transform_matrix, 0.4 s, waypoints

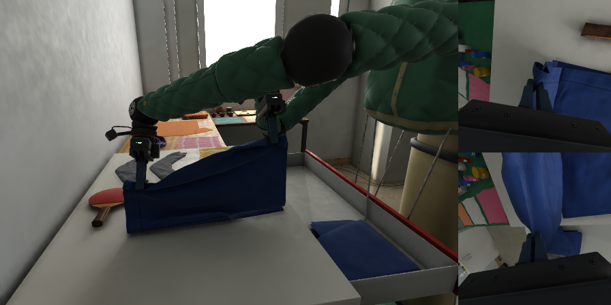R 587 87 1066, 0 46 -89, -1 -89 -46, 4. L 967 111 968, 11 46 -88, -1 -89 -46, 8. Base. Camera 836 825 1285, -15 -94 -32, -99 16 -2
right matrix: 1.000 -0.006 0.000 0.587 -0.005 -0.888 0.459 0.087 -0.003 -0.459 -0.888 1.066; gripper: 0.004
left matrix: 0.994 -0.009 0.106 0.967 -0.057 -0.888 0.457 0.111 0.090 -0.460 -0.883 0.968; gripper: 0.008
base: 0.000 0.000 0.000

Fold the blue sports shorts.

right matrix: 1.000 -0.007 -0.002 0.586 -0.005 -0.908 0.419 0.109 -0.005 -0.419 -0.908 1.074; gripper: 0.002
left matrix: 0.996 -0.005 0.094 0.967 -0.044 -0.906 0.420 0.124 0.083 -0.422 -0.903 0.972; gripper: 0.005
base: 0.001 0.000 0.000
